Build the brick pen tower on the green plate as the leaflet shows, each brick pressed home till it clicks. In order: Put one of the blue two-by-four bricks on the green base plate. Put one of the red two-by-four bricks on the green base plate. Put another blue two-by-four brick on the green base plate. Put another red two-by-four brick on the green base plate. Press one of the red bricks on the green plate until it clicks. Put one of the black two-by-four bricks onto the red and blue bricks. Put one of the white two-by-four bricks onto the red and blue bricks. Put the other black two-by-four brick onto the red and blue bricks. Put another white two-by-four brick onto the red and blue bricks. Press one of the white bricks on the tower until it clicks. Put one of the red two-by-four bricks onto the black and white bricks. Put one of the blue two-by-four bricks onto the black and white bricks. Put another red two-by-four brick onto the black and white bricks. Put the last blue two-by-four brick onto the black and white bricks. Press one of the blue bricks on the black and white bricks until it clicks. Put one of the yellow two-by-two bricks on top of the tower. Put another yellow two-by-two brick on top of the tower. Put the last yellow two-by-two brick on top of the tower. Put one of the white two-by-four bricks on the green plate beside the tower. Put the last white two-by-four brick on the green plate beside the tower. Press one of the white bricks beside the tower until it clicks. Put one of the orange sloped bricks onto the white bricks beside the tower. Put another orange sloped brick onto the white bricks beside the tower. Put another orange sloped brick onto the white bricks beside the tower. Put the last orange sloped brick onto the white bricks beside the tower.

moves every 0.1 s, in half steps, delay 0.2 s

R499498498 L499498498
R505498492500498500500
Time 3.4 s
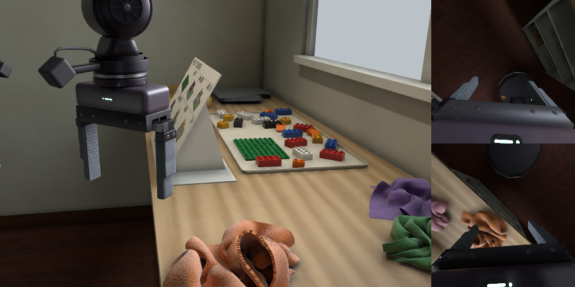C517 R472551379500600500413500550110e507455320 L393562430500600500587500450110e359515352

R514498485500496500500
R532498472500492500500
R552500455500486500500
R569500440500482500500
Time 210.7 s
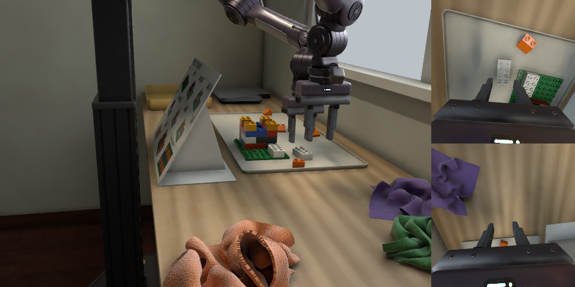C517 R559566483500600500401499486040e518456436 L562585545500600500404500473045e520492603

L497506503
L497514503e491506493
L499522502
L498528501
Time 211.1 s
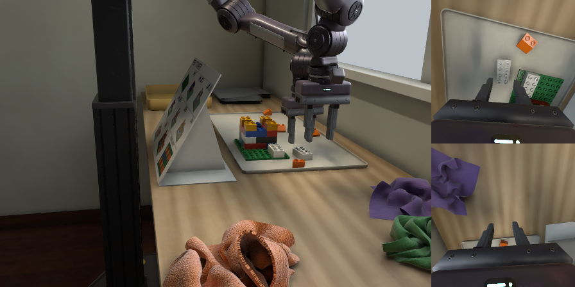C517 R559566483500600500401500486040e518456436 L562586545500600500404500473045e515498603

L498526501
L498518501
L498510501
hold
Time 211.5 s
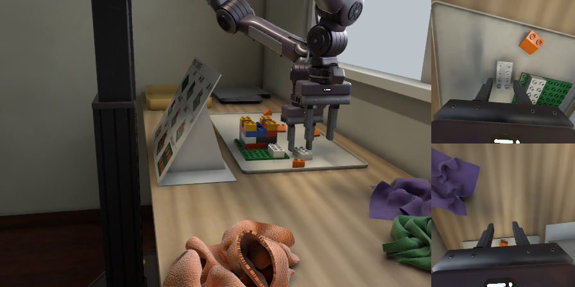C517 R559566483500600500401500486040e518456436 L562592545500600500404500473045e514498602

hold
L498498501500500500460
L498498501500500500460
L498498501500500500460
L498498501500500500460
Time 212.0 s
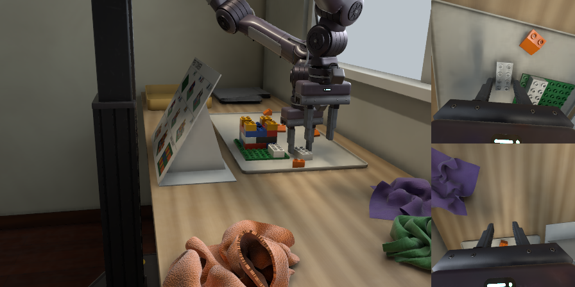C517 R559566483500600500401500486040e518456436 L562593545500600500404500473045e514498601

hold
hold
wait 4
L498486501
L493474502
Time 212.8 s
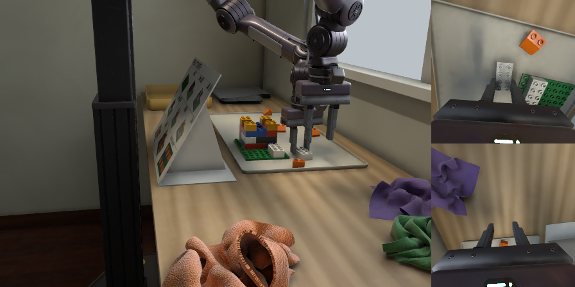C517 R559566483500600500401500486040e518456436 L562593545500600500404500473030e514498601

L474462503500502500500
L452456501500506500500
L429464503500508500500
L408480501500510500500
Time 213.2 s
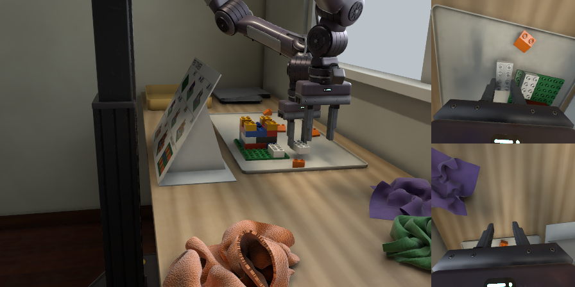C517 R559566483500600500401499486040e518456436 L558587545500600500403500474030e513499604

L402494502500512500500
L406504501499512502500
L421514501501510502500
L440520500502506501500
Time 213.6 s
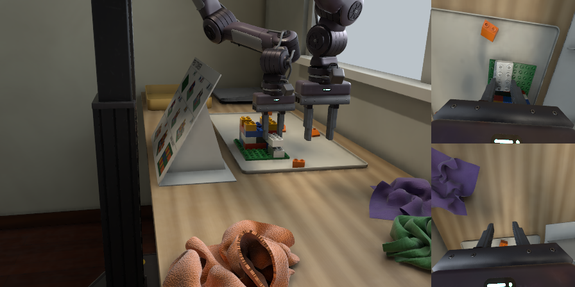C517 R559566483500600500401500486040e518456436 L539583545501600500402501482030e503507612

L465520501500504500500
L485518502
L495510503
hold
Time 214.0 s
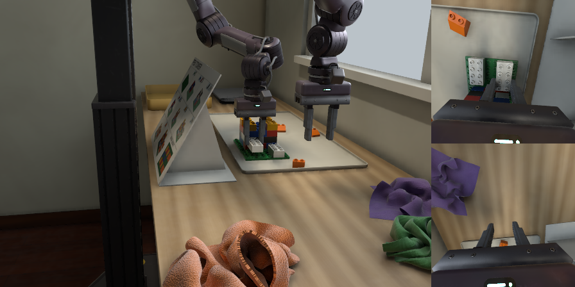C517 R559566483500600500401500486040e518456436 L528588545500600500401500487030e497510615

hold
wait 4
L498502501
L497506503
L499508504
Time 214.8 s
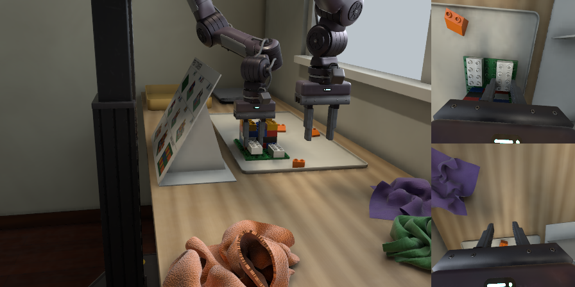C517 R559566483500600500401500486040e518456436 L528589545500600500401500486030e497510615

L499506502
L498506501
L498508501
L498510501
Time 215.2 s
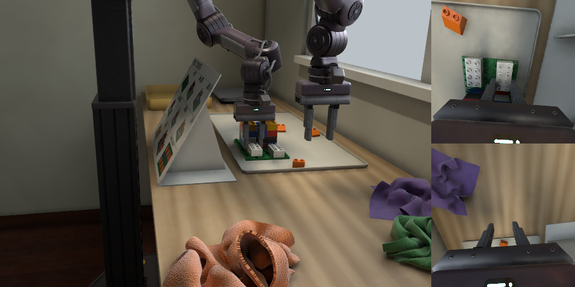C517 R559566483500600500401500486040e518456436 L528590545500600500401500486030e497510616

L498514501
L498516501
L498520501
hold
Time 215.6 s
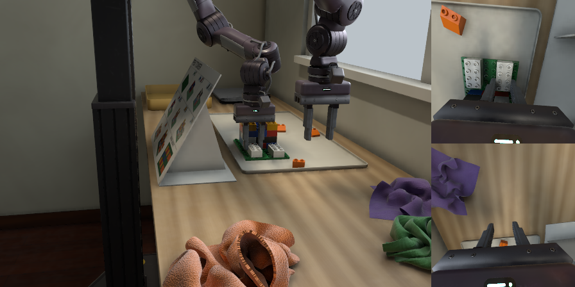C517 R559565483500600500401500486040e518456436 L528591545500600500401500487030e498509616

hold
hold
hold
hold
L498508501
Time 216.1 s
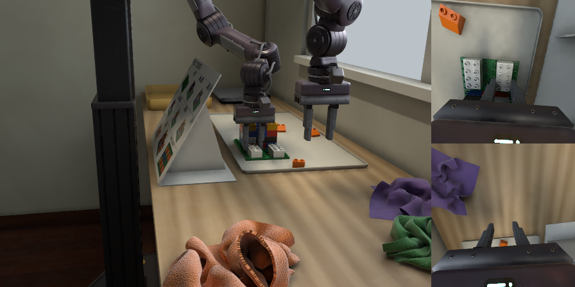C517 R559566483500600500401500486040e518456436 L528592545500600500401500487030e498509616

L498500501500500500510
hold
L498498501
hold
hold
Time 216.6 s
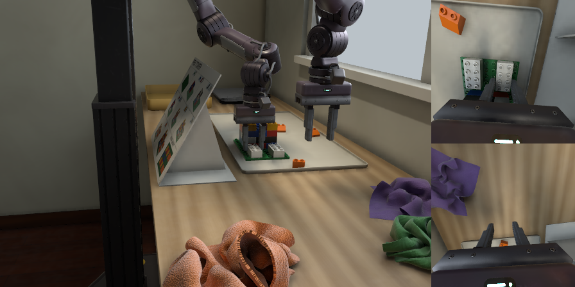C517 R559566483499600500401499486040e518456436 L528592545500600500401500486034e498510616

L498490501
L498482501
L498476501
L498476499
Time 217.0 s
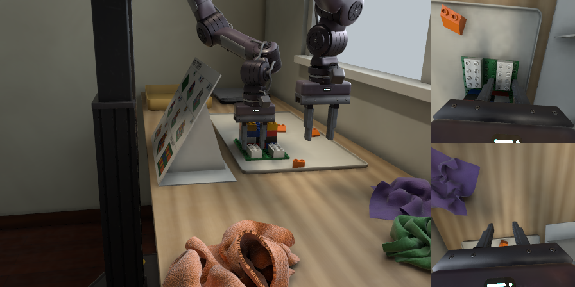C517 R559566483500600500401500486040e518456436 L528591545500600500401500487040e498510616

L500486485
L501496473
L501498482
hold
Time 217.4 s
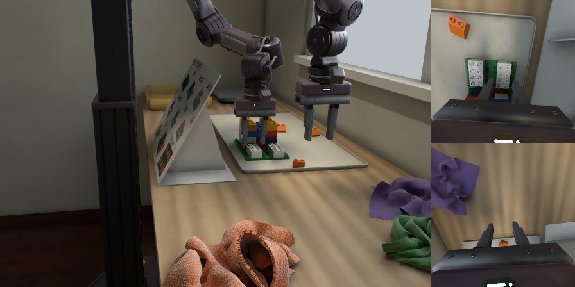C517 R559566483500600500401500486040e518456436 L528587543500600500401500487040e497510614

hold
L498500501500500500473
L498500501
hold
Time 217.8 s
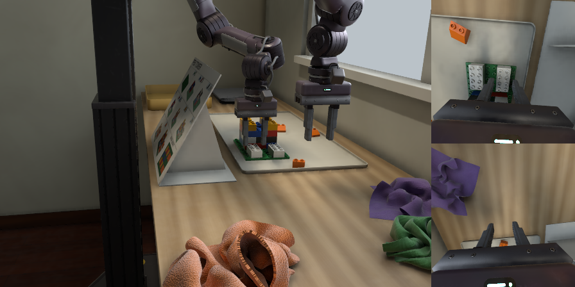C517 R559566483500600500401500486040e518456436 L528586541500600500401500487040e498510612

hold
hold
hold
hold
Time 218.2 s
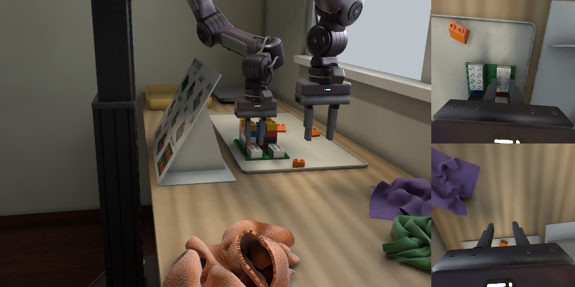C517 R559566483500600500401500486040e518456436 L528587541500600500401500487018e498510611

L498504501
L498508501
L499512502
L499516502
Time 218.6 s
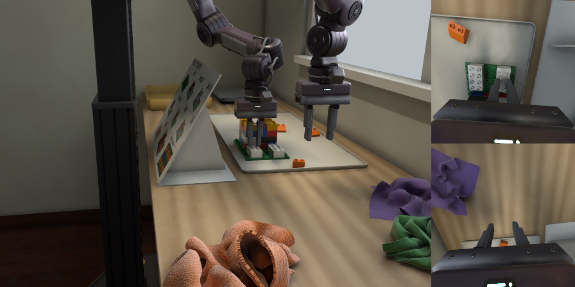C517 R559566483500600500401500486040e518456436 L528587541500600500401500487013e498510612

L499520504
L499526504
hold
hold
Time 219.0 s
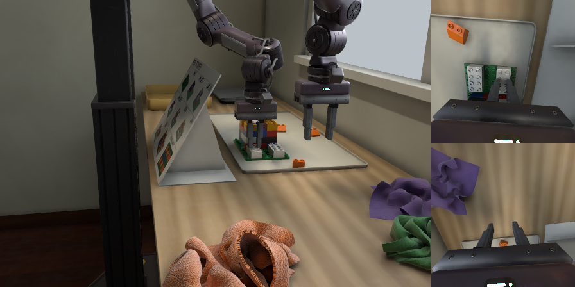C517 R559565483500600500401500486040e518456436 L528588541500600500401500487014e498509612

hold
hold
hold
L499514504
L499502504
